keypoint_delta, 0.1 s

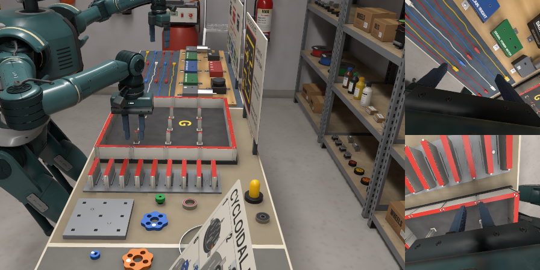R -180 507 1009, 1 100 0, -100 1 -1, 29. L -176 411 1724, 0 100 0, 59 0 -81, 110. Base. Camera 1448, 1 45 90, 100 -3 0

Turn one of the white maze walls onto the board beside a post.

R464500459499500499499499499 L500500500500500500500499500
